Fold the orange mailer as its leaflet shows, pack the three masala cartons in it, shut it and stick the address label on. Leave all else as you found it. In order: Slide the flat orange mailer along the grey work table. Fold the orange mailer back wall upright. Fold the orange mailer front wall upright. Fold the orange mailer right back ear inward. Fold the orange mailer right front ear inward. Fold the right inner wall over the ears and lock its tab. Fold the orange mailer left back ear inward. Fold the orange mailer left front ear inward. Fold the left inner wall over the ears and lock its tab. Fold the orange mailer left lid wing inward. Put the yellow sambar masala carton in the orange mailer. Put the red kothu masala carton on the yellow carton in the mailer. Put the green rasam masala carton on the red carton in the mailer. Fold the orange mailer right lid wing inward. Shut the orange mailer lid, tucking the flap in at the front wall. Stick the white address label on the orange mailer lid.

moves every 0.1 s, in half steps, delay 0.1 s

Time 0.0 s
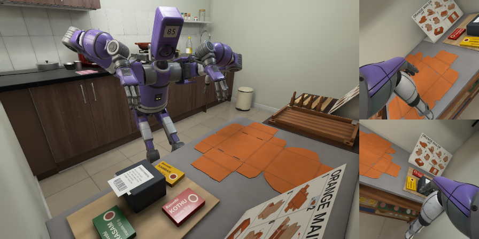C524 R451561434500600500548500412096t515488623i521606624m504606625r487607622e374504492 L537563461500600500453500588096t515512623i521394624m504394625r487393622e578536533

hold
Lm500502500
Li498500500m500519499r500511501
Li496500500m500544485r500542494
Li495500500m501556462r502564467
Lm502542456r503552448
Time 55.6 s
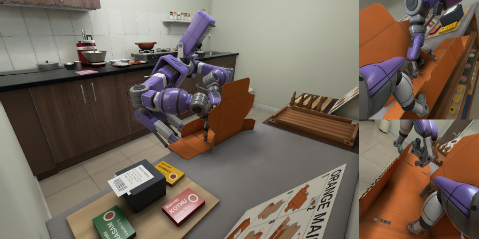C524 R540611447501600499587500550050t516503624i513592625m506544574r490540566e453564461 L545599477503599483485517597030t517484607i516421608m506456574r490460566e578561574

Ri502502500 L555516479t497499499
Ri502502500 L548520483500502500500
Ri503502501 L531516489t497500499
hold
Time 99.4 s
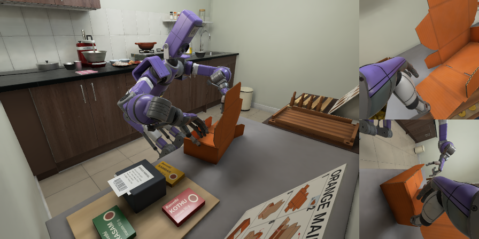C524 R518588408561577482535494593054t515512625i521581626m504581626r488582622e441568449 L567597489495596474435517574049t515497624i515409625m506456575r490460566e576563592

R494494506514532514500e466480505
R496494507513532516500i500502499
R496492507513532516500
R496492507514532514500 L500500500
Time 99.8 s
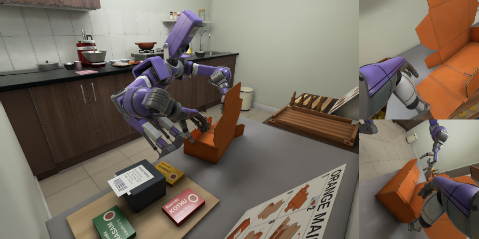C524 R516587409546586477558491581072t515503625i521590626m504590626r488591622e434563450 L567597489496596474435517574049t515497624i515409625m506456575r490460566e576563592

R497494508514532514500
R500494511513532513500
R498494513514532514500e477444508
R498494513515532513500e484454507
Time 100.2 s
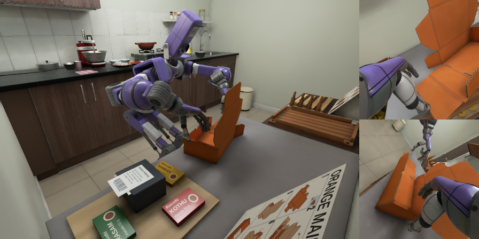C524 R515586411531592477577491563073t515503625i521591625m504591626r488591622e428552451 L567597489495596474435517574049t515497624i515409625m506456575r490460566e576563592

R500496514514532511500e487464507
R500494517515534513500e490464507
R500498520515532513500
R500500520514530514500
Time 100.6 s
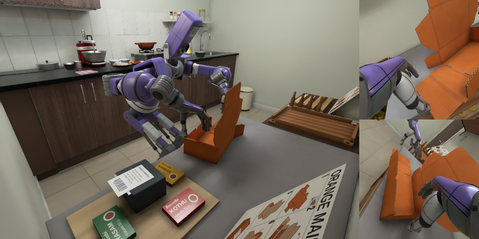C524 R514585415518597481589492544073t515503625i521591625m504591626r488591622e426546452 L567597489496596474435517574049t515497624i515409625m506456575r490460566e576563592

R500500520514532514500
R500502523515534513500
R500506525514532511500
R500512528514532511500
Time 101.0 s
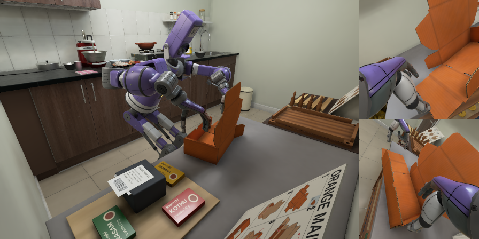C524 R514585419504599489598499521073t515503625i521591625m504591626r488591622e426539454 L567597489496596474435517574049t515497624i515409625m506456575r490460566e577563592

R498518530515534513500
R498528524513526510500
R500544514507514504500
R500556506
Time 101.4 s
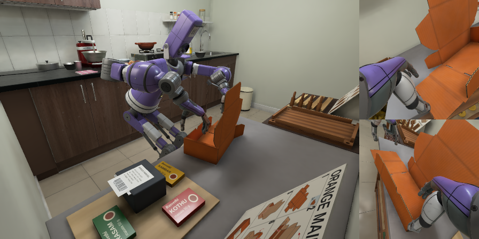C524 R513591426493600500600507498073t515503625i521591625m504591626r488591622e426533455 L567597489496596474435517574049t515497624i515409625m506456575r490460566e576563592

R500560500e504516493
R500562500
R500562500
R500550500
